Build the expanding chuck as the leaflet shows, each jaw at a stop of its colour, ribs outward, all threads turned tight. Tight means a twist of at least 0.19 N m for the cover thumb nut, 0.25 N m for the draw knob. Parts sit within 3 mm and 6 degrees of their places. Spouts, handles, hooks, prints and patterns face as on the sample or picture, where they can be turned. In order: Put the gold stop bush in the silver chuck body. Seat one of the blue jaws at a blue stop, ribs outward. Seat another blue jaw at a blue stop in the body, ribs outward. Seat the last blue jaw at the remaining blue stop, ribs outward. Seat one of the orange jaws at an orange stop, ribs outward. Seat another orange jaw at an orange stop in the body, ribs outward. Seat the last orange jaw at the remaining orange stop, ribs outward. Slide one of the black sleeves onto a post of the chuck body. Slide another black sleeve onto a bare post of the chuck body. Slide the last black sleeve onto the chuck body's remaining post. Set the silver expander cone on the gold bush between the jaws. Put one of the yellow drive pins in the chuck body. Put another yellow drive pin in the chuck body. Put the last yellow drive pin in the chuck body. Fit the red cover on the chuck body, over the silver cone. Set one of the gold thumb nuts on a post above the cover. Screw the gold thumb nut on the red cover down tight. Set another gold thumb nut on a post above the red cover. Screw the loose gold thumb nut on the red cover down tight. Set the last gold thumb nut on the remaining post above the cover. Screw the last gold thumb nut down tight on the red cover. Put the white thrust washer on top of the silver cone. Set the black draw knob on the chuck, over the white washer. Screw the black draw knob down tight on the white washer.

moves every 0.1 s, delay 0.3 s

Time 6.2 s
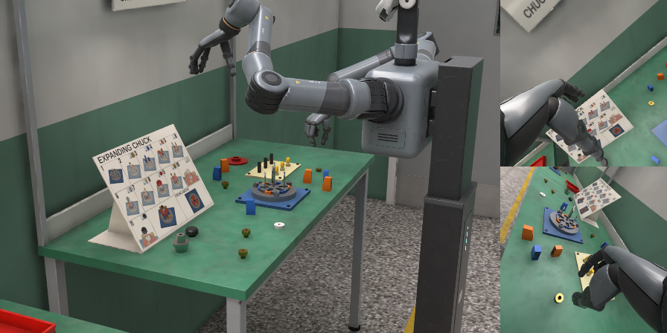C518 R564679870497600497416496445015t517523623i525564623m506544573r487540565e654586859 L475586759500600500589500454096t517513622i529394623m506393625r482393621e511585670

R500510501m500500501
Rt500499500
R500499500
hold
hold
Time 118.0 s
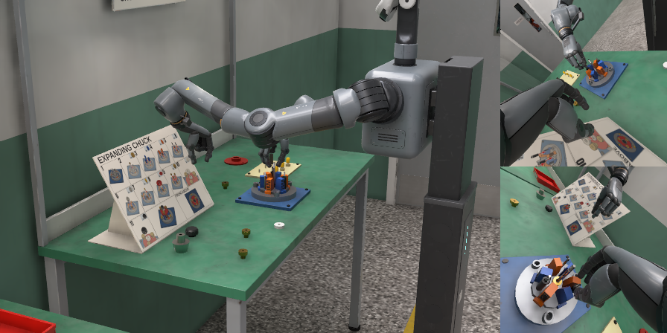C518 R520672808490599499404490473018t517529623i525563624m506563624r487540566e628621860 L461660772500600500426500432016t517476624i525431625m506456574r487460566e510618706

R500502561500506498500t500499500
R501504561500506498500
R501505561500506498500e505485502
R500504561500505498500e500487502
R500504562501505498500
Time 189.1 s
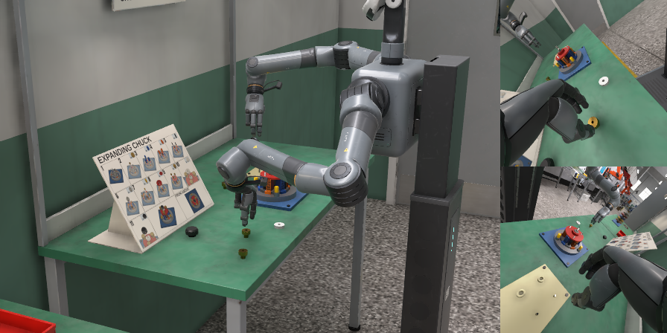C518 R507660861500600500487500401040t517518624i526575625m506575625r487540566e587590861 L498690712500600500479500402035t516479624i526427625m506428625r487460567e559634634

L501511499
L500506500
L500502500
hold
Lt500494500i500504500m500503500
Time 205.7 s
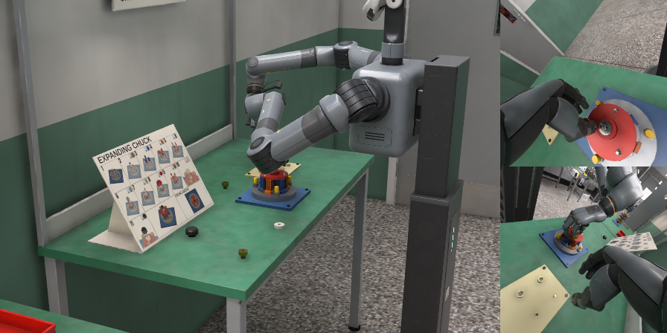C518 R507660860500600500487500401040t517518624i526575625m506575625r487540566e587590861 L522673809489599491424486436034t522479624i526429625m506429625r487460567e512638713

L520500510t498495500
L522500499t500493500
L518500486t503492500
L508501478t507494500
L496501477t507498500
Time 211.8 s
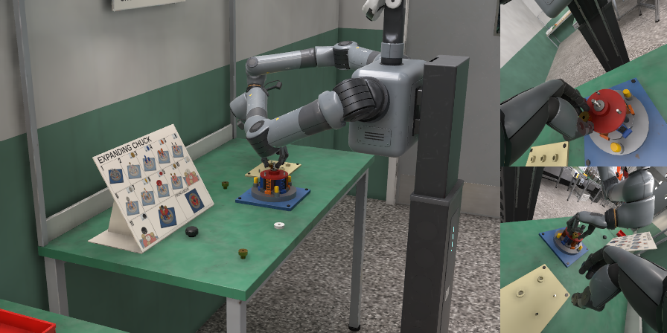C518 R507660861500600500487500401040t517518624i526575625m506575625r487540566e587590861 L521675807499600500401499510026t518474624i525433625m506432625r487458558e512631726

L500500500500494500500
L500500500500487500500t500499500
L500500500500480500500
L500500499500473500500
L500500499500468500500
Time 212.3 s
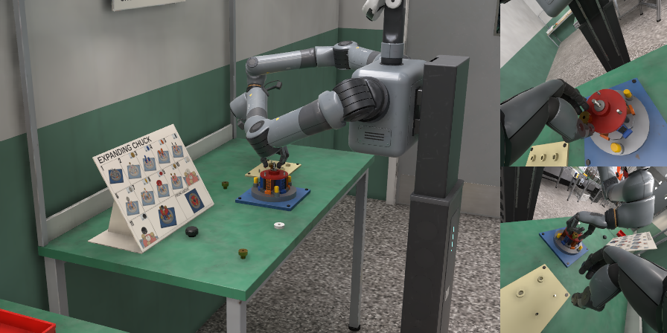C518 R507660861500600500487500401040t517518624i526575625m506575625r487540566e587590861 L521675807499600500400499504029t517476624i525431625m506431625r487460566e512632724

L500500499500466500500
L500500500500467499500
L501500500500471499500
L501500500500479500500
L500500500500487500500t500497500i500504500m500503500
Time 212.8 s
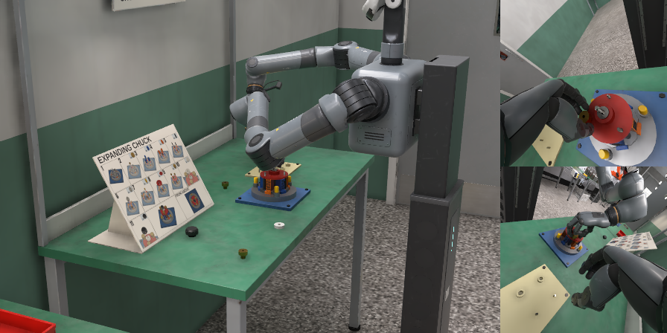C518 R507660861500600500487500401040t517518624i526575625m506575625r487540566e587590861 L520675807499600500413499451028t517475624i525431625m506431625r487460566e513639710

L500501500500493500500t500495500i499506500m500505500
Lt500495500i499506500m500505500
Lt500495500i499506500m500505500
Lt500499499i500502499m500501499
Lt501489497i499507498m500505498r500500499
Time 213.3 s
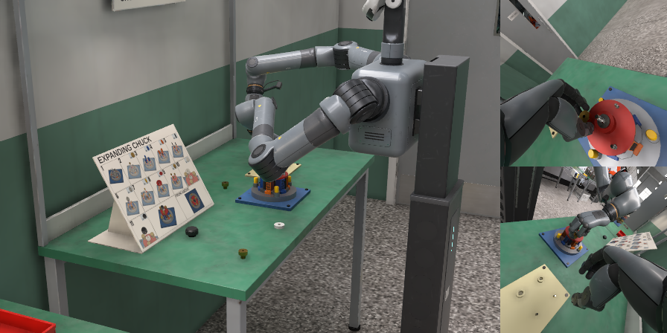C518 R507660861500600500487500401040t517518624i526575625m506575625r487540566e587590861 L521675807500600500431500428021t517472624i525435625m506435625r487460566e514642704

Lt502478493i499512496m500509496r500500497
Lt503472489i499515494m500513494
L500499500500503500500t503473490r500500497
L500499500500516500500i499516494m500514494r500500497
L499499500501528500500
L500499500501522500500t503473490r500500497
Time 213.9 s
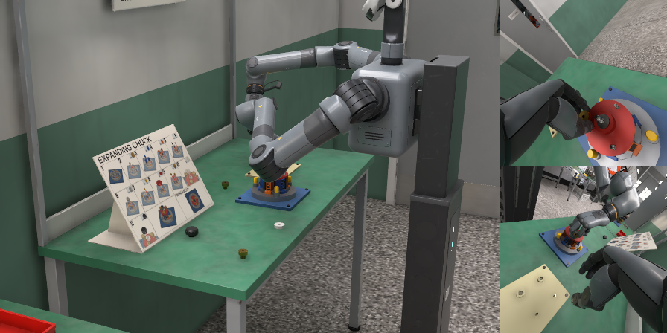C518 R507660861500600500487500401040t517518624i526575625m506575625r487540566e587590861 L521675807500600500430500429016t517469623i525437624m506437624r487460563e514642705

L500499500
Lm500512495r500499497
L500499500500500500500
hold
Li499516495r500499499
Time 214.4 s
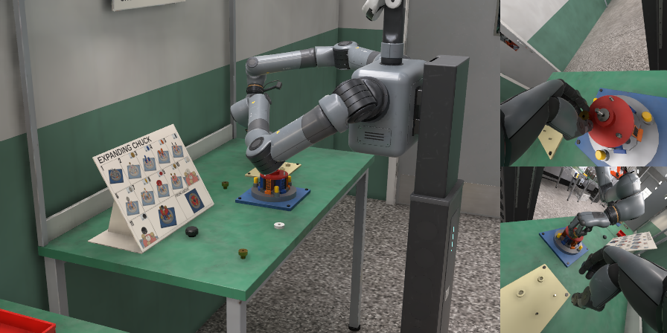C518 R507660861500600500487500401040t517518624i526575625m506575625r487540566e587590861 L521675807500600501413500451016t517469623i525437625m506437624r487460559e512639711

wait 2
L500499500500513500500
L500499500500525500500
L500500500500530500500
L500499500500530500500
L500499500500530500500
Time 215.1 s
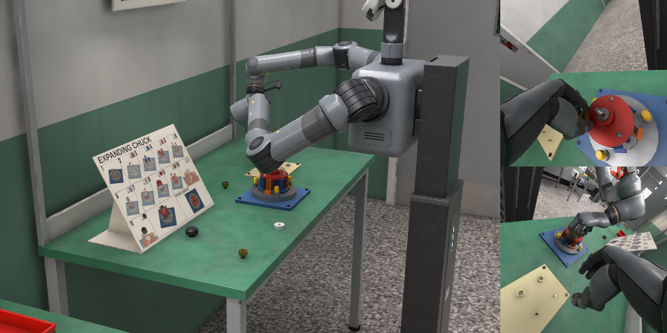C518 R507660860500600500487500401040t517518624i526575625m506575625r487540566e587590861 L520675807500600500407500463016t518469623i525437625m506437624r487458557e512636715

L500499500500528500500e500482525
L500499500500518501500
L501499500500507501500
Lt499474490r500499499
hold
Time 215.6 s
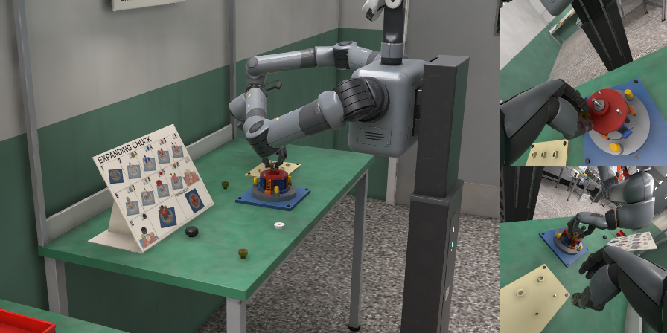C518 R507660861500600500487500401040t517518624i526575625m506575625r487540566e587590861 L520675807500600500401500514015t519469623i525437625m506438624r487458557e512628728

hold
hold
Lt498473489
hold
hold
hold
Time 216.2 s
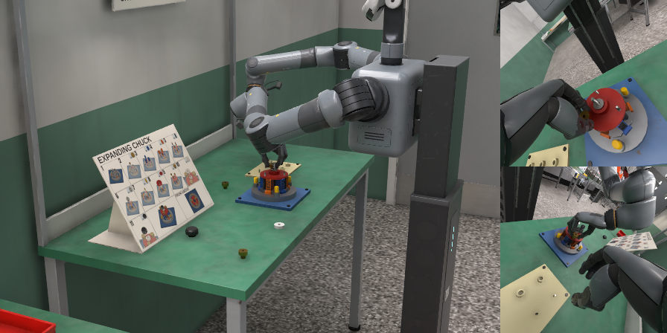C518 R507660861500600500487500401040t517518624i526575625m506575625r487540566e587590861 L520675807500600500401500517015t519469623i525437625m506438624r486457556e512628728

Lt498486496i499508498m500506498
Lt501500500i500501500m500501500
L501499499t500501500i500499500m500499500
Lt500501500i500499500m500498500
Lt499501500i500498500m500498500
Lt499501500i500497500m500497500
L500499500t498504499i501495499m500494499r500501504
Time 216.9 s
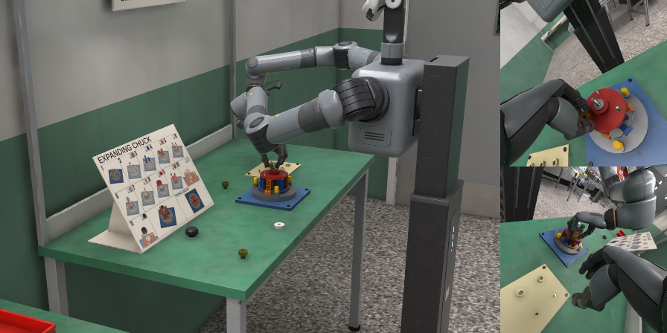C518 R507660861500600500487500401040t517518624i526575625m506575625r487540566e587590861 L521675807500600500401500517020t520472624i525436625m506436625r486457556e512628728

Lt498504499m500496499r500501505
Lt498502500m500498500r500501505
Lr500501505
L500500500500497500500r500501505
L500500500500490500500i500501500r500501504
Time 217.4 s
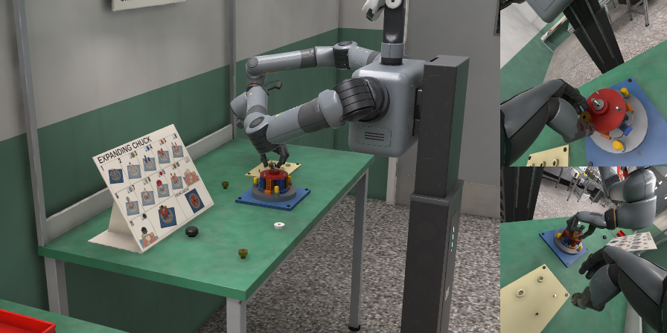C518 R507660861500600500487500401040t517518624i526575625m506575625r487540566e587590861 L521674807500600500401500517029t518476623i526431624m506431624r487458561e512628728

L500500499500482500500
L500500499500474500500
L500500499500468500500r500500501
L500500499500464500500e498513467
L501500499500464500500
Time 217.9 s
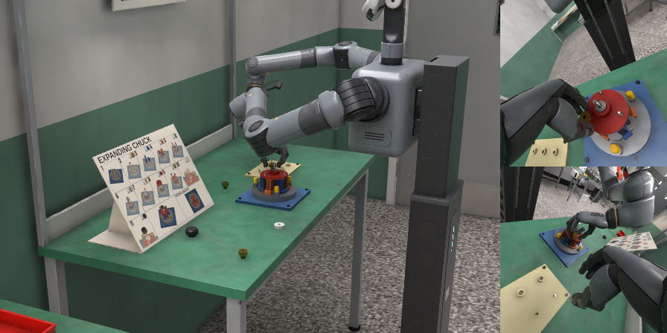C518 R507660861500600500487500401040t517518624i526575625m506575625r487540566e587590861 L521675807499600500400499492028t517476624i526431624m506431624r487460566e511632721

L501500499500467499500
L501500500500473499500
L501500500500481500500
L501500500500489500500t500494500i500504500m500505500
L500500500500495500500
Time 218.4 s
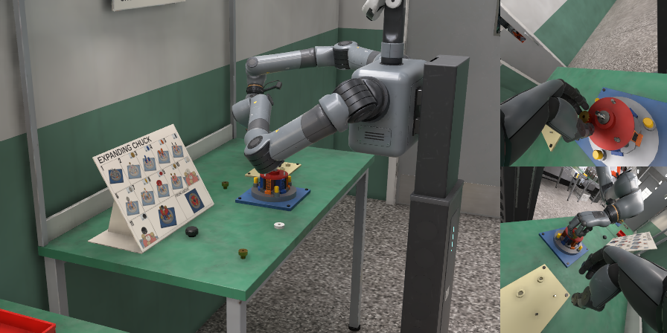C518 R507660860500600500487500401040t517518624i526575625m506575625r487540566e587590861 L521674807500600500424500435028t517476624i526431624m506431624r487460567e511638706

Lt500495500i500504500m500505500
Lt500499500i500504500m500502500
Li500504500m500500499
Lt500494499i500501500m500503499
Lt501483495i500506498m500508497r500500498
Lt502478493i499508497m500510497r500500497
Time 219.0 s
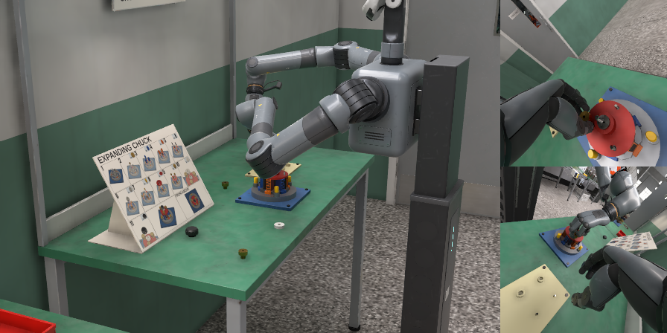C518 R507660861500600500487500401040t517518624i526575625m506575625r487540566e587590861 L521674807500600500431500428020t517472624i525436625m506435624r487460567e512640704

L500500500500509500500i499509497m500510496
L500500500500525500500t502479493i499509497m500511496r500500497
L500500501500527500500r500500497
L500500501500515500500t501478492i499511496r500500497
Lt499475490i499512496m500511495r500500497
L501500499t498473489i499514495m500512495r500500497
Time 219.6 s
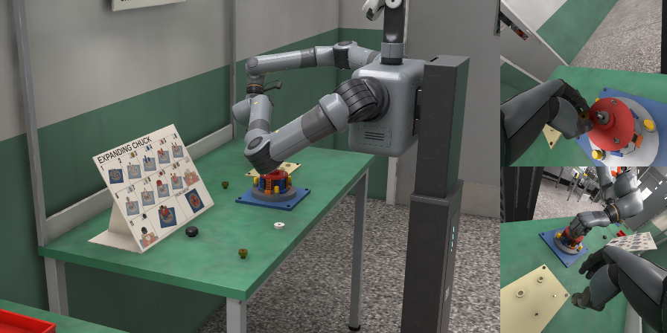C518 R507660861500600500487500401040t517518624i526575625m506575625r487540566e587590861 L520675807500600500414500448016t520469624i525437624m506437624r487460562e511636710

Lt498473489
Lr500499498
Lt497473489r500499498
hold
hold
L501500501500515500500r500499499
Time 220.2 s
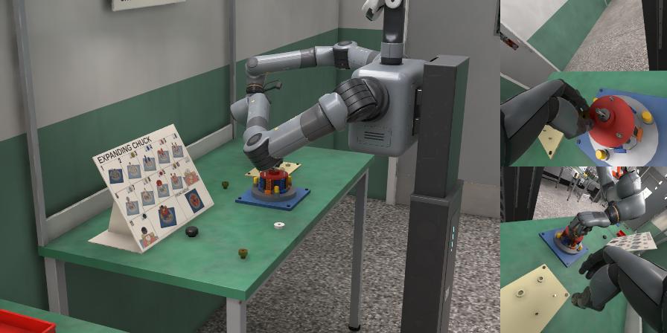C518 R507660861500600500487500401040t517518624i526575625m506575625r487540566e587590861 L520675807500600500413500451015t520468623i525437624m506438624r487459558e510636710

L500500501500527500500
L500499501500520500500
L501499501500508500500
Lt496473489
hold
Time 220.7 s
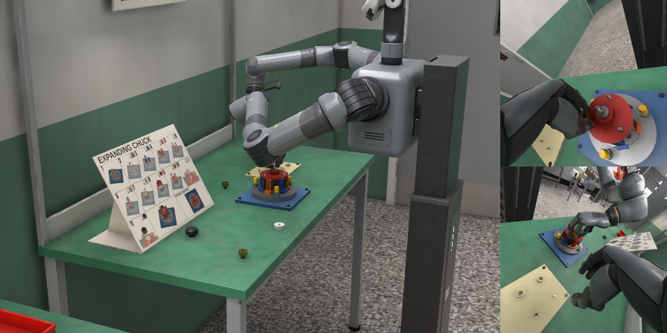C518 R507660860500600500487500401040t517518624i526575625m506575625r487540566e587590861 L520675807500600500404500472015t520468623i525437624m506437624r486458556e510633717

hold
hold
L501500502500515500500
L501500502500527500500
L501499502500521500500
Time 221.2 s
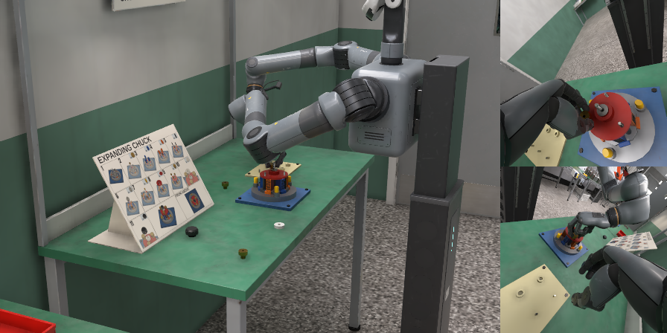C518 R507660860500600500487500401040t517518624i526575625m506575625r487540566e587590861 L520675807500600500403500475015t520469623i525437624m506437624r486458556e510633717

Lt495473489
hold
L502499500501501500500
hold
hold
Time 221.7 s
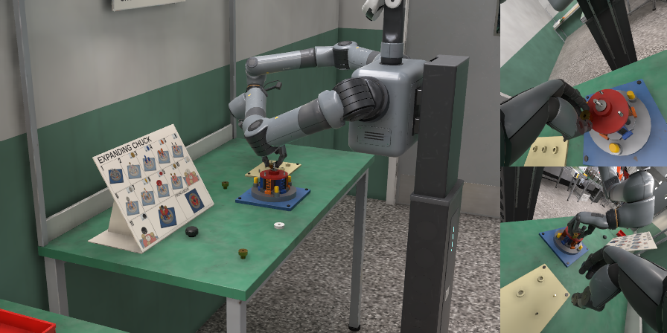C518 R507660861500600500487500401040t517518624i526575625m506575625r487540566e587590861 L520675807500600500400500501016t515469623i525436624m506438624r486458556e511630724

L502499502500509500500
L502499502500517500500
L502500502500513500500
Lt506474490i499516495m500509496
Lt510475490i499518494
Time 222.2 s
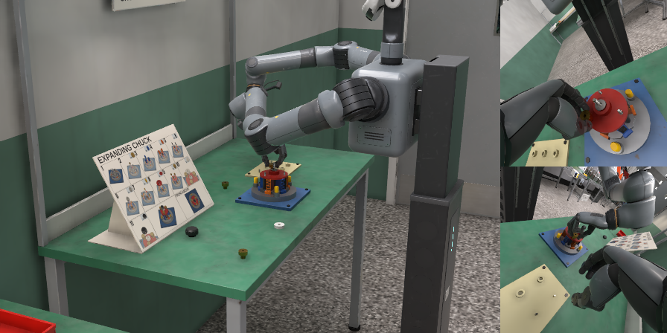C518 R507660860500600500487500401040t517518624i526575625m506575625r487540566e587590861 L520675808500600500401500513014t511468623i525436624m506440624r486458556e512628728

hold
Lt511474490
hold
hold
Lt511473490m500505498
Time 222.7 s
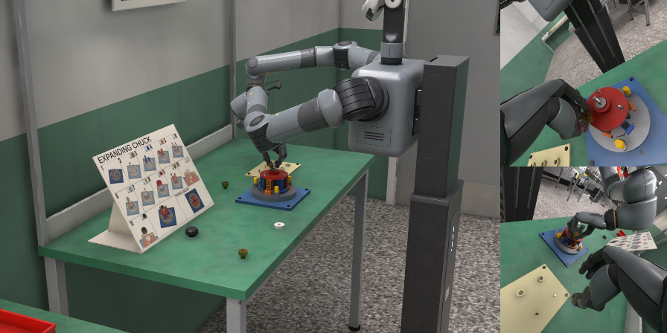C518 R507660861500600500487500401040t517518624i526575625m506575625r487540566e587590861 L521675808500600500401500517011t510466622i525436624m506443623r486458556e512628729

R499500498t500503500i500498500m500498500 Lt509480494i499514496m500504499
R495503491500502500500t500505499m500497499 L500499498t503493499i500505499m500501500
R489508482500504500500t500503500m500498500 Lt499500500i500499500m500499500
R481514471500507500500t500501500e489503495 Lt500501500
R473518462500510500500e487503491 Lt500501499i500498499m500498499
R468520455500511501500e483507490 Lt501501500i500498500m500497500
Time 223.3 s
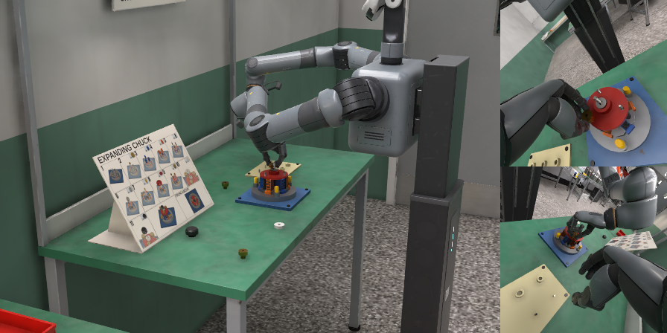C518 R505661858500600500485500401035t517521623i526573625m506573624r487540566e586591860 L521674808500600500401500517012t510468623i525436625m506443623r486458556e512627729

R467523452501512501500e480508488 L499498499t502506499i501494500m500492500r500501502
R467524451500514500500e478508486 L500490499t505507500m500490501r500501505
R468524452500515501500e478509483 L499480498t506505500i500498500m500491501r500500506e491486498
R471523458500511501500e478510481 L490473494t504502501i500502500m500496501r500501506e486477494
R476522466500506501500 L479471488500498500500t503500501i500502500r500501505e483473488
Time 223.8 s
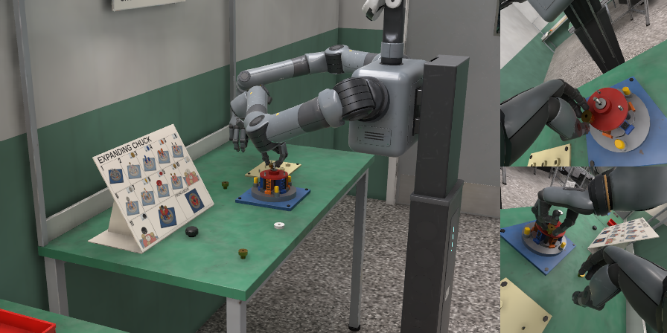C518 R490672836501600500466500406035t517521624i526573625m506572625r487540566e576595854 L521674808500600500401500517023t511472622i526431625m506437623r487458557e512627729

R486521481 L468478480500489500500r500501504e482480475
R495520494 L459487475500479500500e484490463
R500512500 L452492471500474499500e488497458
R501504500 L448494469500473499500m500500501e491497459
L446494467500474500500
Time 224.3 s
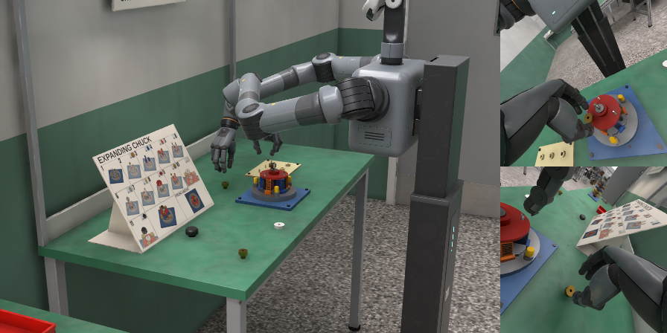C518 R478684819500600499453500411035t517521624i526573625m506572625r487540566e567601845 L510661801499600500400499506029t517476624i526431625m506431624r487460566e503617718

L446494466500475500500
L447495468500474500500
L449496470499473500500
L455497473499478500500
L463499477500484500500
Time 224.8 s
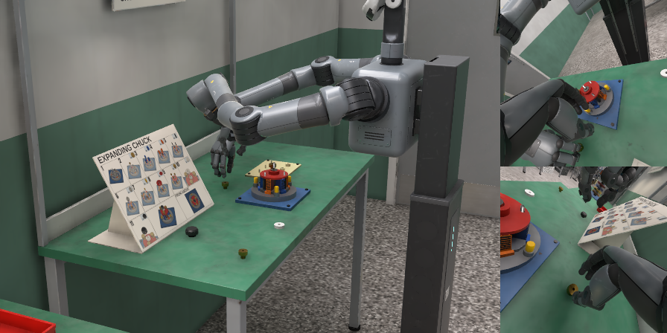C518 R478686819500600499453499412035t517521624i526573625m506572625r487540566e567602845 L481658784500600500409500458029t517476624i526431625m506430625r487460566e500615698

L476505485500492501500
L487508492
L495507497
hold
hold
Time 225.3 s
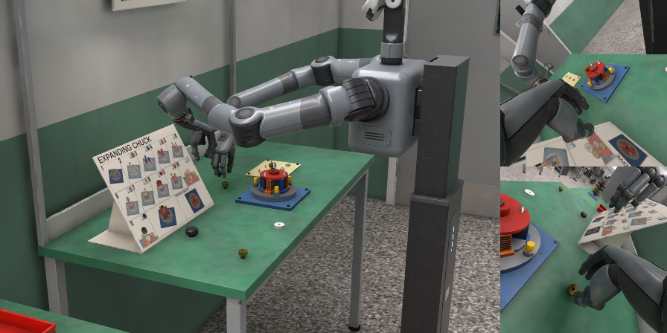C518 R478686819500600499453499411035t517521624i526573625m506572625r487540566e567602845 L462659772500600500426500432029t517476624i526431625m506431625r487460566e500614693

hold
R499508500
R499517500
R500521500
R500520500
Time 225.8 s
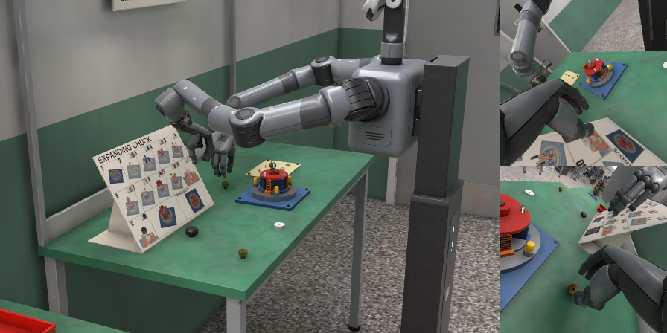C518 R478687819500600499454499411035t517521624i526573625m506572625r487540566e567603844 L461660772500600500426500433029t517476624i526431625m506431625r487460566e500614693

R500516500
R500510500
R500505501
hold
R500500500
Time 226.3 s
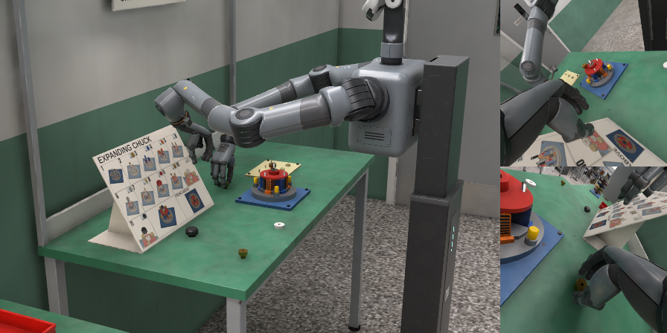C518 R478697819500600499453499412035t517521624i526573625m506572625r487540566e565610841 L461660772500600500426500433029t517476624i526431625m506431625r487460566e500614693

Rt500502500i500497500m500497500
Rt500505500i500495500m500494500
Ri499495500
Rt500504500i499495500m500494500
Rt500504500i499495500m500494500
Rt500504500i499494500m500494500
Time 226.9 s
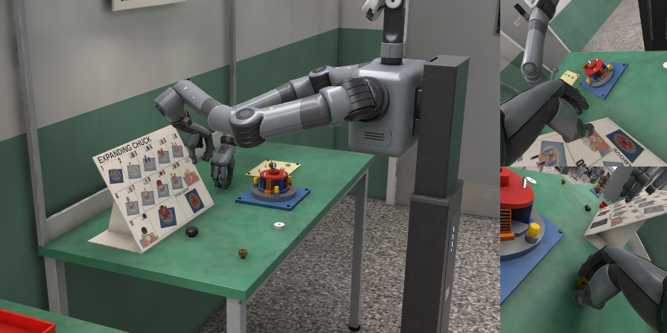C518 R478697819500600499453499412026t517525624i525568625m506567625r487540566e565610841 L461660772500600500426500433029t517476624i526431625m506431625r487460566e500614693

Rt500504500i499494500m500494500
Rt500501499i500499499m500498499
Rt500509498i500497499m500497498r500500499
Rt501516496i500494498m500494497r500500497
R500499500t502520494i499492497m500492496
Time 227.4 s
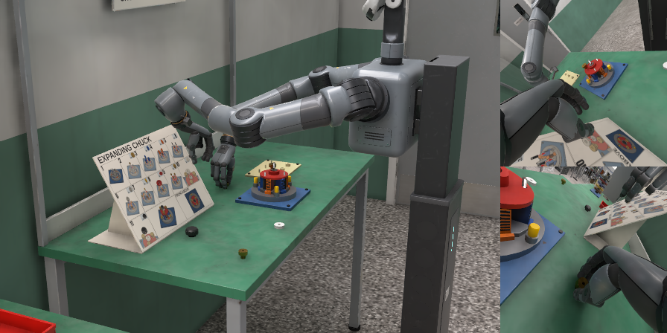C518 R478697819500600499453499412019t517526624i525562625m506561626r487540566e565610841 L461660772500600500426500433029t517476624i526431625m506431625r487460566e500614693

R500494499i499491497m500491496r500500497
R500488499i499490497m500490496r500500497
R501483500r500500497e501486506
R501481501r500500497 Le499496499
R500487500
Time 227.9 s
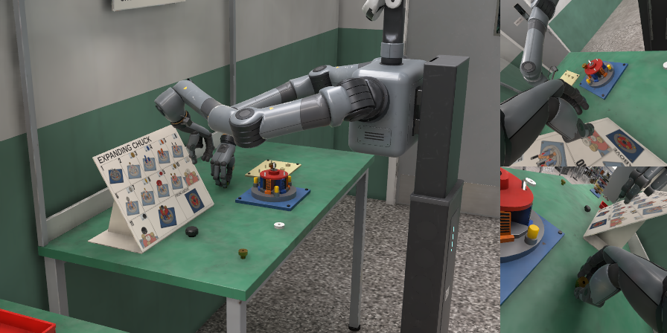C518 R478695819500600499453499411016t517530623i525563625m506562625r487540562e566609842 L461660772500600500426500433029t517476624i526431625m506431625r487460566e500614693

Rr500501497
hold
hold
R505491496r500501499
R511483492500498500500
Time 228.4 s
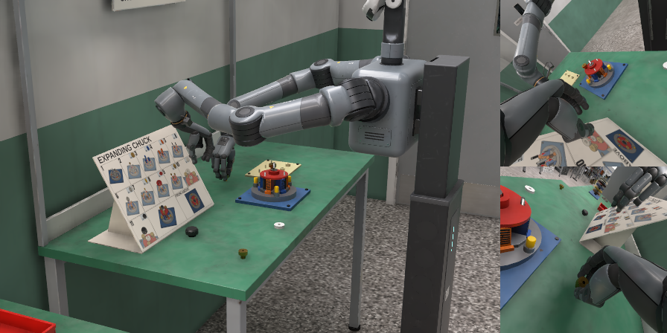C518 R478690819500600499453499412016t517529623i525563625m506561625r487541558e566604844 L461660772500600500426500433029t517476624i526431625m506431625r487460566e500613692

R516481488500491500500
R518484486500482500500
R518485485499475500500
R519486485499471499500e494499495
R520485483499469499500e493494493
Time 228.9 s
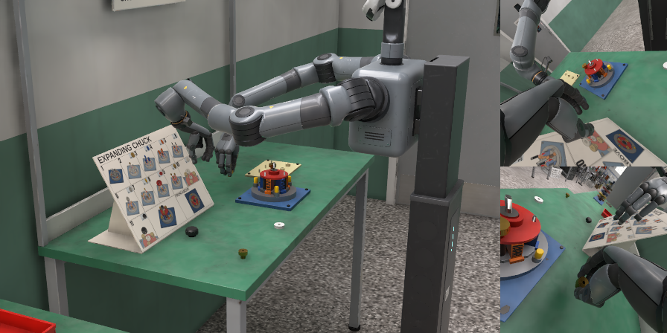C518 R484683815499600500466499406016t517529623i525563625m506561625r487542557e569599848 L461660772500600500426500433029t517476624i526431625m506431625r487460566e500613692

R522483482499468500500
R524483480499468500500
R525484479500469499500
R524485480500469499500e493491493
R522486482499468499500e492493492
